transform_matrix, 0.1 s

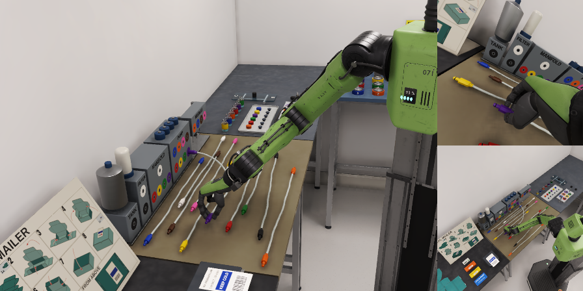R 392 -486 897, 10 -5 -99, 29 -95 8, 9, tips 14 36 123, 24 60 125, 6 59 125, -10 42 57. Base. Camera 1251 387 1720, -65 -62 -43, -67 74 -6
matrix: 0.952 0.289 0.098 0.392 0.295 -0.954 -0.054 -0.486 0.078 0.080 -0.994 0.897; gripper: 0.009; thumb: 0.014 0.036 0.123; index: 0.024 0.060 0.125; middle: 0.006 0.059 0.125; ring: -0.010 0.042 0.057
base: 0.000 0.000 0.000

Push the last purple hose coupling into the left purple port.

matrix: 0.990 0.065 0.126 0.393 0.077 -0.992 -0.095 -0.503 0.119 0.104 -0.987 0.930; gripper: 0.000; thumb: 0.017 0.054 0.116; index: 0.022 0.052 0.122; middle: 0.005 0.051 0.121; ring: -0.010 0.042 0.056
